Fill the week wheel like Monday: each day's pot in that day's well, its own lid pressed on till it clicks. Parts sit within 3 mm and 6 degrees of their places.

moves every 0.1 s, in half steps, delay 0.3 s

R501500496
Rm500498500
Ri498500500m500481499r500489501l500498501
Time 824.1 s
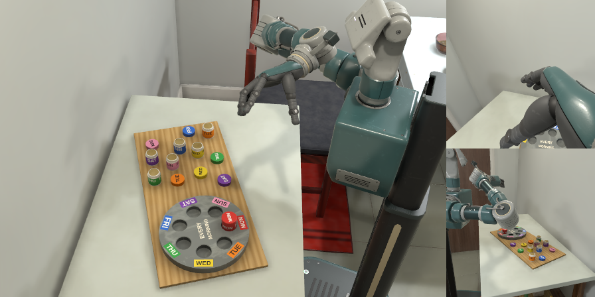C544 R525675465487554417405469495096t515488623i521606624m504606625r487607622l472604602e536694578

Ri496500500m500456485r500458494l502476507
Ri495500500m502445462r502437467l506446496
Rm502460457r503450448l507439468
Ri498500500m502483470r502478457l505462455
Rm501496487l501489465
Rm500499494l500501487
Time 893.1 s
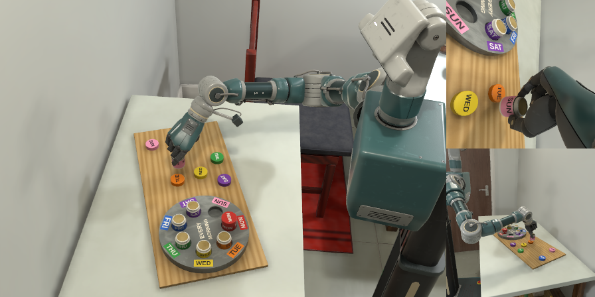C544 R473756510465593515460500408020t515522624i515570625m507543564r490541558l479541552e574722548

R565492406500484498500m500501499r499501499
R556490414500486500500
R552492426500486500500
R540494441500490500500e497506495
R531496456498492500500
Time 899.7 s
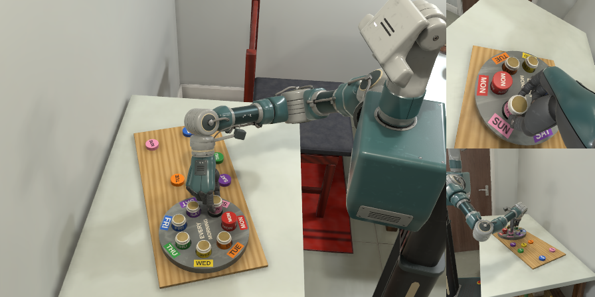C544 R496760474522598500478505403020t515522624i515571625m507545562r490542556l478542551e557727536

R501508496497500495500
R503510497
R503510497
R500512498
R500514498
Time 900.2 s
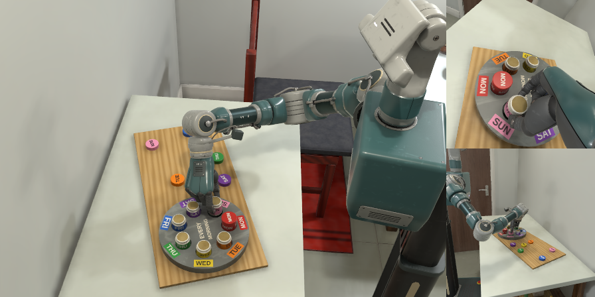C544 R496762474525597498478504402020t515522624i515571625m507545562r490542556l478542551e556728535

R500514498t500506499i501494499r500501499
R503512497t500502500i500498500r500501500
R500506498t500499500i500501500r500499500
Rt500499500i500501500r500499500
Rt500498500i500502500
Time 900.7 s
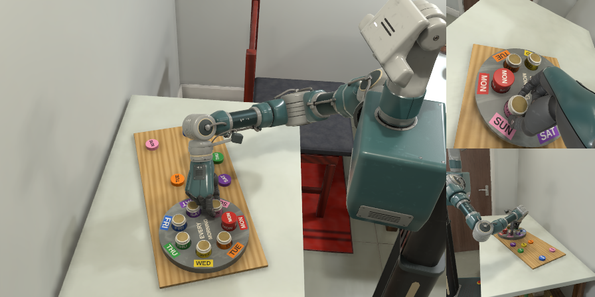C544 R496765474525597498478504403021t515522624i515571625m507545562r490543556l478542551e557729534

Rt500498500i500502500
Rt500495500i500506500m500499502r500500501l500499501
Rt500493500i500507500m500499505r500498503l500500503
Rt500495500m500499506r500499506l500499504
Rm500500506r500499504l501497504
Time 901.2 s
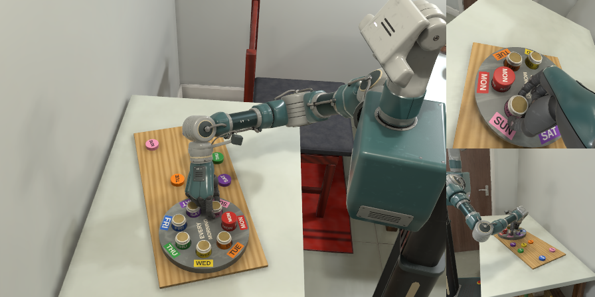C544 R496766474525597498478504402026t515519625i515575625m507545563r490542557l478541551e557729534

R503496497m499500506r500500503l501498504
R502486498m499499505r500500502l501499504
R500470500r500500502
R494454507501502504500m500500502r500500502
R488448516502502511500r500500502
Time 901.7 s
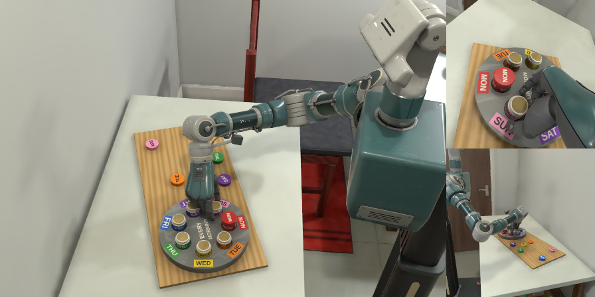C544 R496765474525597498478504402033t515514625i515580625m506544572r490540563l479539558e557729534

R476456533506504520500r500500502
R465472545506506526500
R459492554507508530500
R456508556507510532500
R456520556507510532500
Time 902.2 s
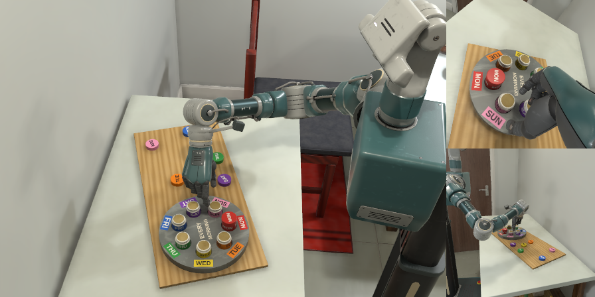C544 R489754482510599501474504404033t515514625i515580625m506544574r490540566l479539559e557724539

R457526552507508530500
R459528552507508530500
R460530550507508530500
R463528547508508528500
R466524539506506526500
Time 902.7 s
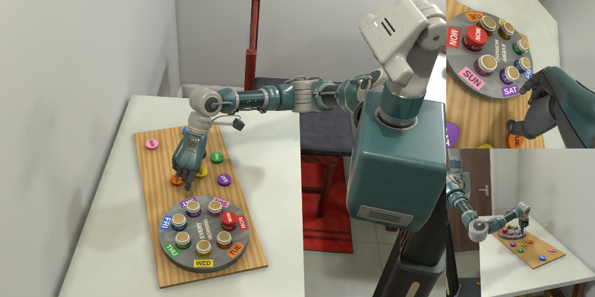C544 R478759496486599508466502406033t515513625i515580625m506544574r490540566l479539559e564724543

R474518531504504519500
R483514523503504515500
R491506510
hold
R500498498
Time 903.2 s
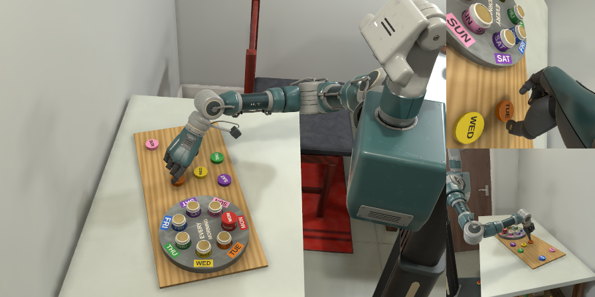C544 R469765506467593513461500408033t515513625i515580625m506544574r490540566l479539559e569726543

hold
R500500498
R503510497
R503522495
R503528495
R503524497t500503500i500497500
R503520497t500509500i500491500
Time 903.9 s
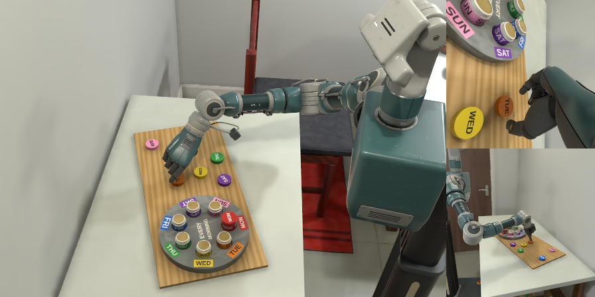C544 R469767507466593514461500408033t515513625i515580625m506544574r490540566l479539559e570727543

R501516496t500512500i500488500
Rt500511500i500489500
R500502498t501503499i501496499m500500499r500500499
Rt501505498i501493498m500500497r500500497l500500498
Rl501500497
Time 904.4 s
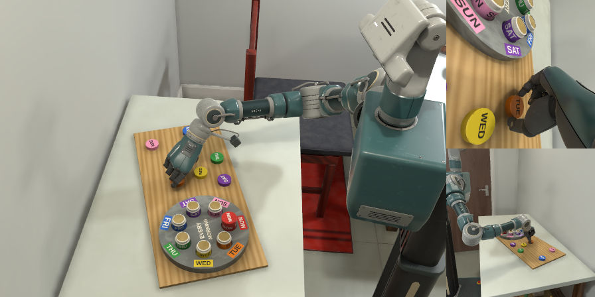C544 R469773507466593514461500408022t515521625i514573626m506544574r490540566l479539559e571728542

Rt501509499i501491499m500500497r500500497
Ri501492499m500500497r500500497l501501497
R502496498
R503482497m500500497r500500497l500500498
R506466493502498500500m500500497r500501497l500500498
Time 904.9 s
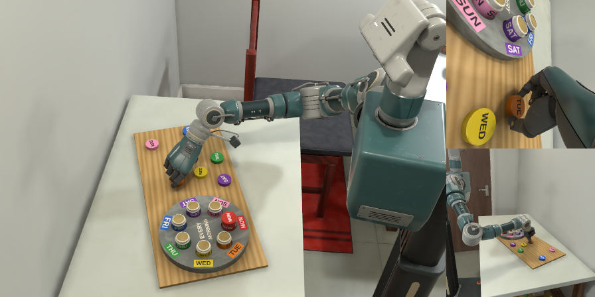C544 R469773507466593514461500408022t515521624i515572625m506544571r490540562l479539556e570728542

R513448480502492500500
R525442463500484500500m500500497l500501499
R536448443500474500500
R545462428500468500500m500501499r500501499l500501499
R549476419500464500500
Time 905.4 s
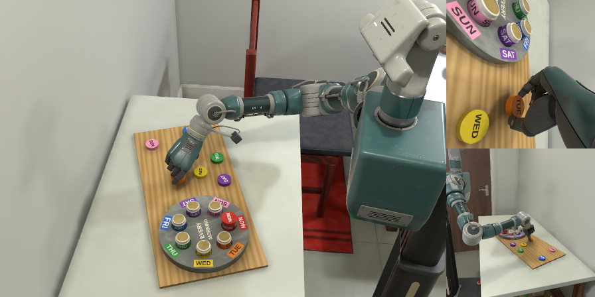C544 R471765504466593513464500407022t515521625i515572625m506544566r490541558l479540553e570726544

R552484415500464500500
R550488415500462500500
R552492415500462498500
R550494415500462498500
R550494415500464500500
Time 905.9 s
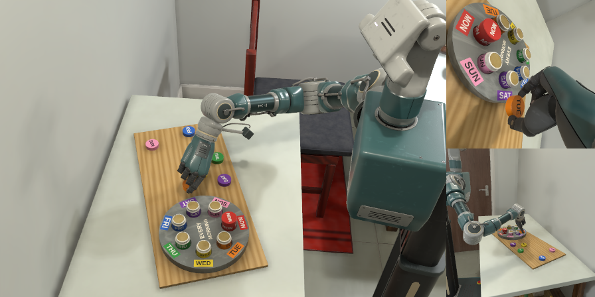C544 R482757484463593503493500400022t515521625i515572625m506545565r490542557l478541552e568726543

R550494415500464500500
R549496419500464500500
R544496424500466500500
R539496435500470500500
R532496448500476500500
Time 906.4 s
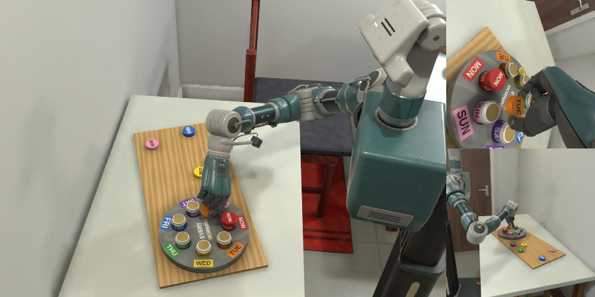C544 R495756462464593490526500404022t515521625i515572625m506545565r490542557l478541552e562729537

R523496462500484500500
R513498478500492498500
hold
hold
hold
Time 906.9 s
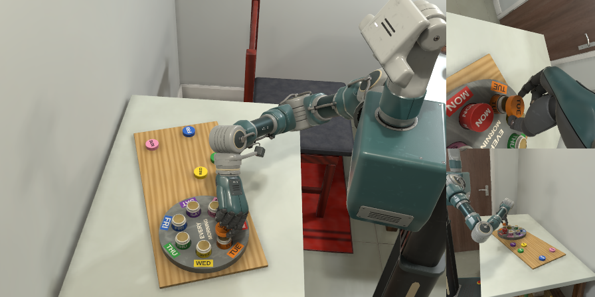C544 R503755448467593483546500411022t515521625i515572625m506545565r490542557l478541552e557731532

R500508498
R500516500
R500520500
R500518498
R500514498
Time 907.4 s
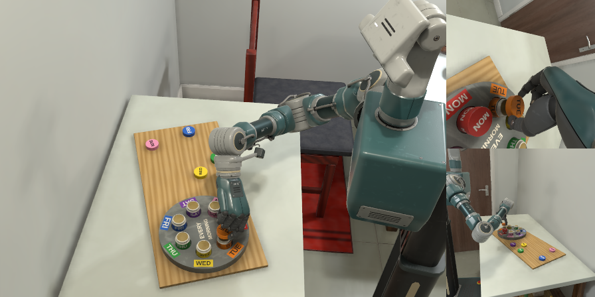C544 R503756448468593483547500412022t515521625i515572625m506545565r490542557l478541552e557731532

R500510498
R500510498
R500510498t501506499i501494499
Rt500502500i500498500
R501504496t500499500i500501500
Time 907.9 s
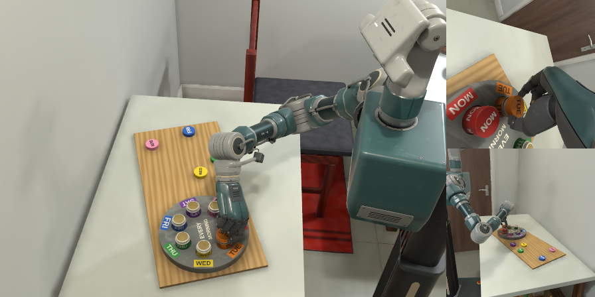C544 R502760448468593483547500412022t515521625i515572625m506545565r490542557l478541552e558732531

Rt500499500i500501500
Rt500498500i500502500
Rt500498500i500502500
Rt500494500i500505500m500500501r500500501l500500501
Ri500506500m500499505r500498503
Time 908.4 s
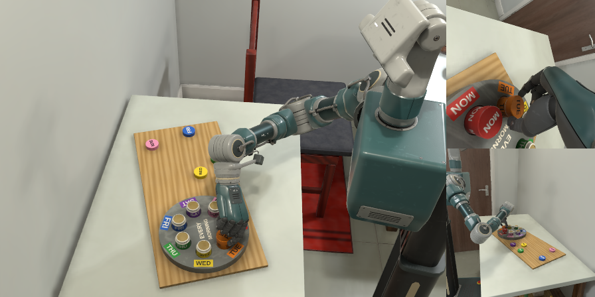C544 R502761448468593483547500412025t515519625i515574625m506545565r490542557l478541552e559733531

Rm500499507r500499506l501498505
hold
R502496500m500500504r500500504l500500503
R502484502m500500503l500500503
R498470510500504500500r500500502l500500502
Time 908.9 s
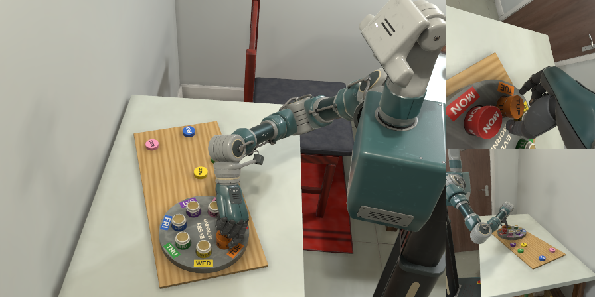C544 R502761448468593483547500412034t515513625i515580625m506544571r490540563l479539556e559733531

R492468533500514502500
R487476557500526500500l500500501
R481488576500534500500
R477498583500536500500
R476508587500538500500
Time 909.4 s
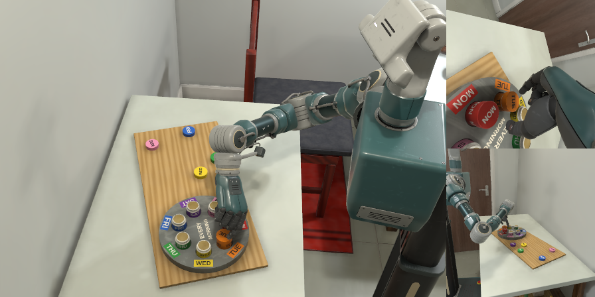C544 R501756455466593486538500407034t515513625i515580625m506544574r490540565l479539559e561730536

R476512587500540500500
R476512585500538500500
R476512585500538500500
R474512586502538500500
R474514586502538500500
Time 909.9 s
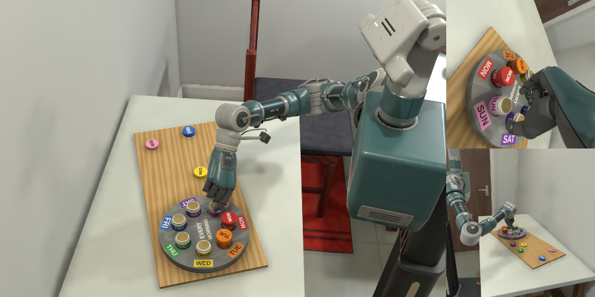C544 R495757479463593498505499400034t515513625i515580625m506544574r490540566l479539560e575725545

R474512586500538500500
R476514585500538502500
R479516575500534502500
R481516563502530500500
R485520546502522500500
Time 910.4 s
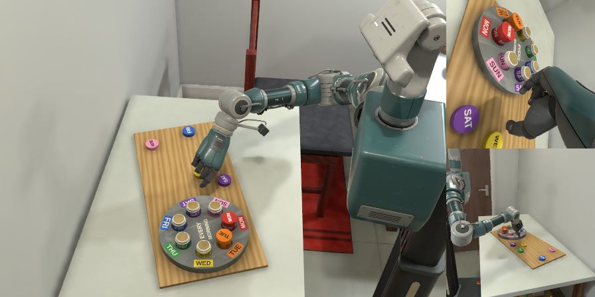C544 R488761503465593510471500404034t515513625i515580625m506544574r490540566l479539560e584721550

R491522529500514500500
R497516512
R500504502
hold
hold
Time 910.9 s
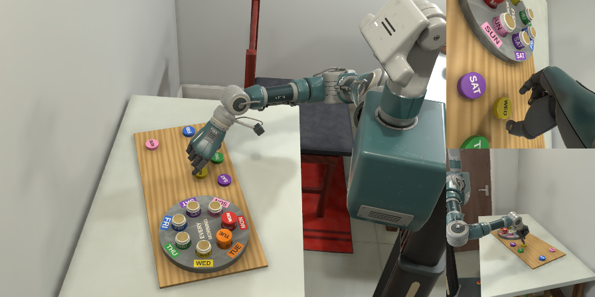C544 R485766514467593516455500411034t515513625i515580625m506544574r490540566l479539560e587721551

R505510497
R509522496
R507528495
R503524497t500503500i500497500
R500520498t500508500i500491500
R500514498t500512500i500488500
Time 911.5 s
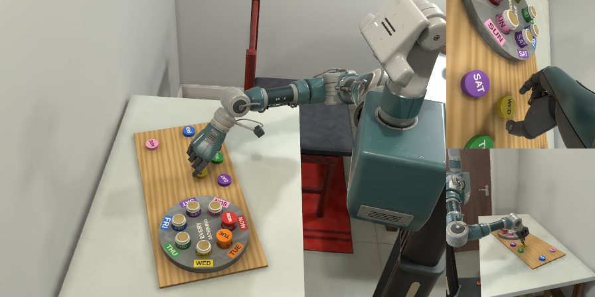C544 R486769514467593516455500411034t515513625i515580625m506544574r490540566l479539560e588722550

R500508498t500512500i500489500
Rt500500499i500498500
Rt501503499i501494499m500500499l500500499
Rt501506498i502491498m500500497r500500497l501500497
Ri501492498
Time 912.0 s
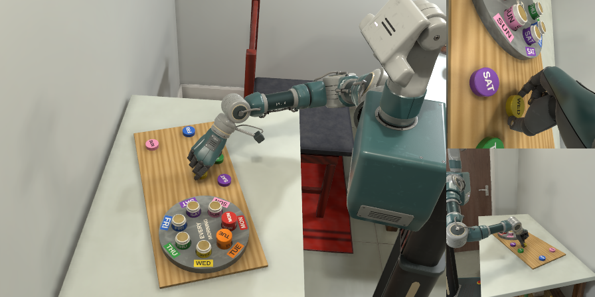C544 R486773514467593516455500411022t515520625i514573626m506544574r490540566l479539560e588723549

Rt501509499i501492499m500500497r500500497l501500497
R503496497m500500497r500500497l500500498
R503480495i501492499m500500497l500500498
R502462490t501508499m500500497r500500497l500500498
R502446474502496500500
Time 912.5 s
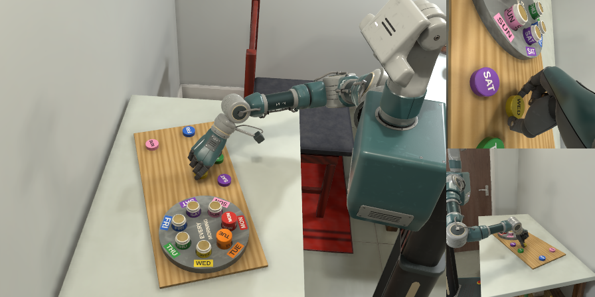C544 R486773514467593516455500411022t515520624i515571626m506544570r490540562l479539556e588723549

R505442450502490500500m500500497r499501498l500501498
R507450424500486500500
R507464407500482500500
R507476397500480500500m500501499r500501499l500501499
R508484395500480500500
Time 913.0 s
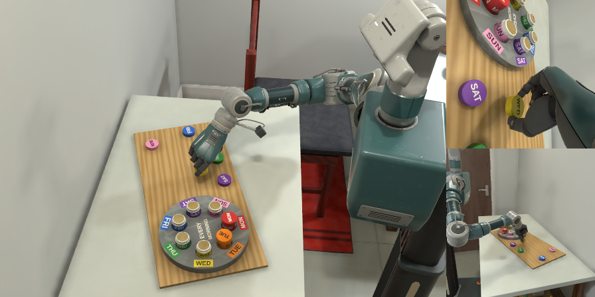C544 R486762507466593515459500409022t515520625i515571626m506544566r490541559l479540553e585722550

R508490395500480500500e453522471
R508492395500478500500
R508492395500478500500
R508494395500480500500
R508494395500480500500
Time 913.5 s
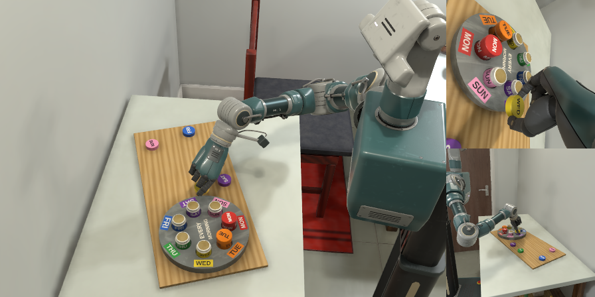C544 R487757481464593509476500403022t515520625i515571626m506545564r490542558l478541552e572728542

R507494397500480500500
R505492407500482502500
R507494417500484500500
R506496436500488500500
R505498452500490500500
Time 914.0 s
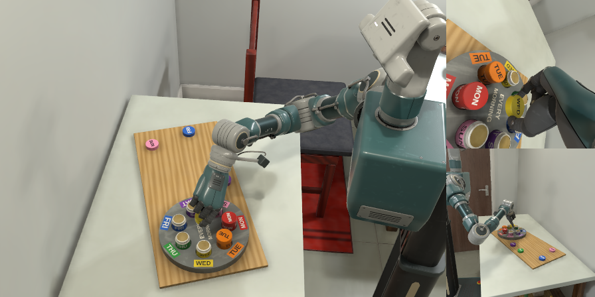C544 R489756453463593502494500400022t515520625i515571626m506545564r490542558l478541552e558734529

R502498474
hold
hold
R502500498
hold
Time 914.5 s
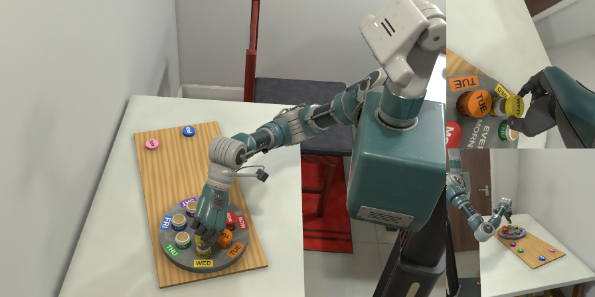C544 R489755441463593499503500400022t515520625i515571626m506545564r490542558l478541552e553736523

hold
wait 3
R500510498
R503520497
R503522497
R502518498
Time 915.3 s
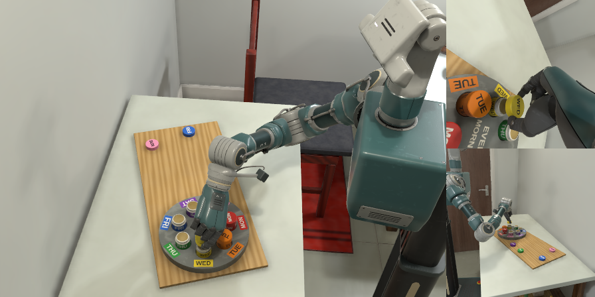C544 R489756441463593499503500400022t515520625i515571626m506545564r490542558l478541552e553736523

R500514498
R500512498
R500510498
R500508498t501506499i501493498r500501500
R500506498t500502500i500498500r500501500
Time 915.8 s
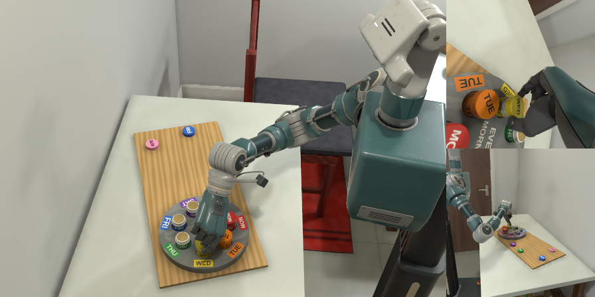C544 R489760441463593499503500400022t515520625i515571626m506545564r490542558l478541552e555737522

R503504497t500499500i500501500r500499500
R503502497t500499500i500502500r500499500
Rt500498500i500502500
R500500498t500498500i500502500
Rt500495500i500506500m500500502r500500501l500500501
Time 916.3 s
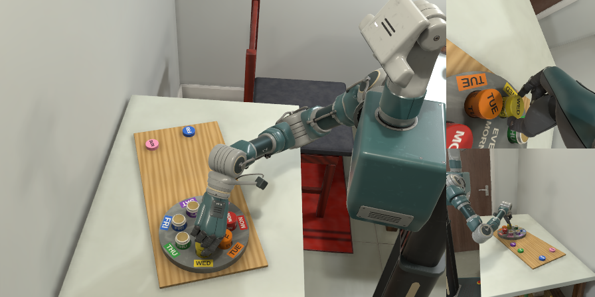C544 R489762441463593499503500400025t515519625i515573626m506545564r490541558l478541552e556738522

Rt500494500i500507500m500499505r500499504l501498503
Rt500497500m500500506l501497503
Rm500500506l501498503
R502496498m500500505r500500502
R501482504r500500502l500500502e493488511
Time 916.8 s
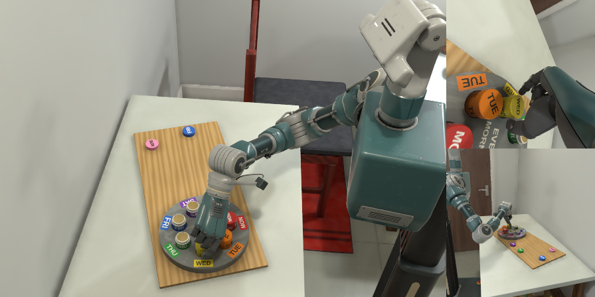C544 R489762441463593499503500400034t515513625i515580626m506544569r490540561l479539555e556738522

R499468514500502500500r500500502
R495466542500508500500i500499500r500500502l500500502
R493474568500512502500r500500502
R490488588500516502500r500500502l500500502
R488500596502518500500
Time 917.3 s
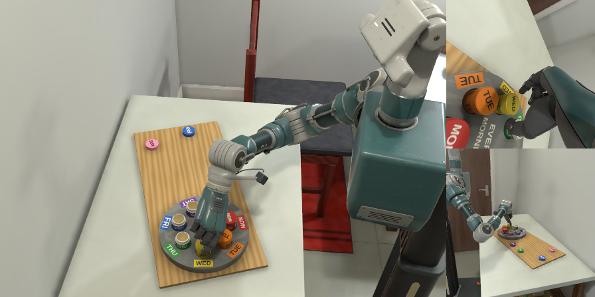C544 R489757445463593500500500400034t515513625i515581626m506544574r490540564l479538557e555735525

R487506600502518500500l500501501
R486508599500518500500
R486510599500518500500
R486510599502518502500
R487510600502518502500e543472538
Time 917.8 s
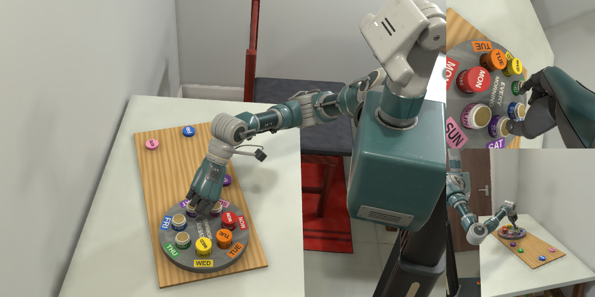C544 R485756473463593506483500401033t515513625i515580626m506544574r490540566l478539560e567730538

R487508600500518502500e539470536
R487510600500518500500
R486510597502518500500
R486510597502518500500
R486510599500518502500
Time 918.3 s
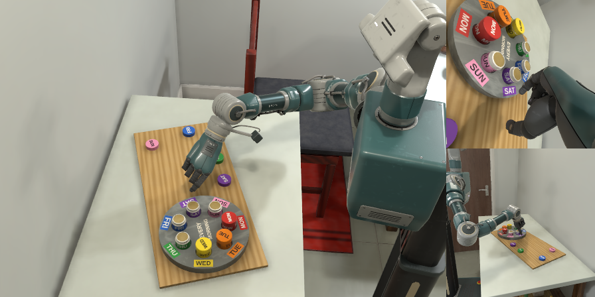C544 R482759498463592512469500405033t515513625i515580626m506544574r490540566l478539560e578724547

R485510601500518502500
R486508599502518502500
R486508597502518500500
R486508599502518500500
R486508599502518500500
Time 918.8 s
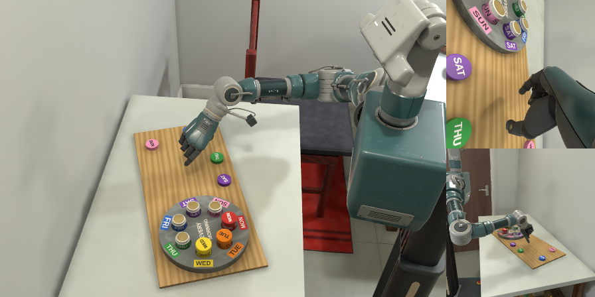C544 R479762525465592518454500411033t515513625i515580626m506544574r490540566l478539560e584719551

R486508595502516502500
R488508588500514502500
R489506575500514502500
R491504557502512500500
R495502540502508500500
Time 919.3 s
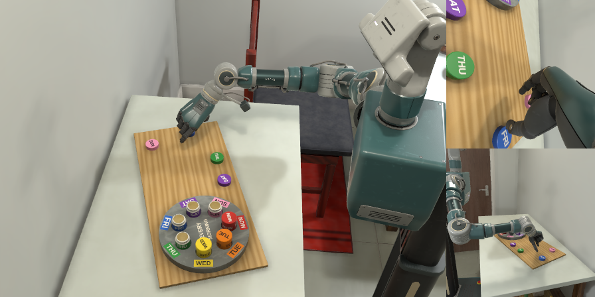C544 R476764551467592523442499419033t515513625i515580626m506544574r490540566l478539560e583717553

R497500520
hold
hold
hold
hold
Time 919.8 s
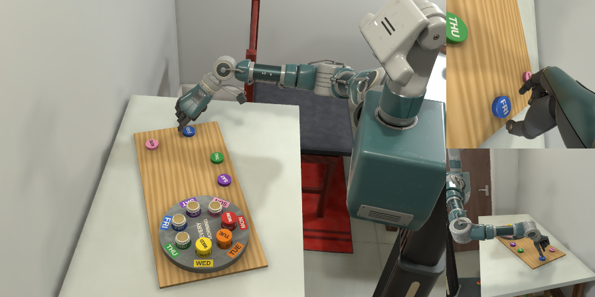C544 R474765561468591525437500422033t515513625i515580626m506544574r490540566l478539560e581717553

R507510495
R512524494
R509530496
R505528497t500503500i500497500
R501524496t500508500i500491500
R500516498t500512500i500488500
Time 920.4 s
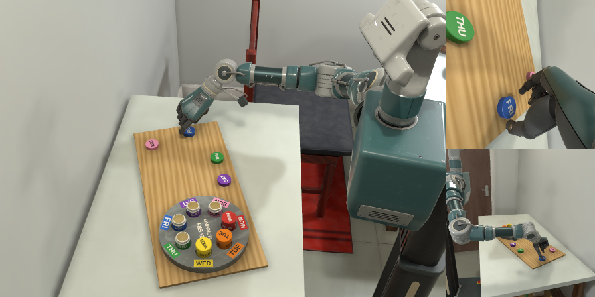C544 R476769560468591525437500422033t515513625i515580626m506544574r490540566l478539560e583718552

R500506498t500512500i500493500
Rt500500499i500497499
Rt501504499i501492498m500500499r500500499l501500499
Rt502505499i501490498m500500497r500500497l501500497
Rt502507499
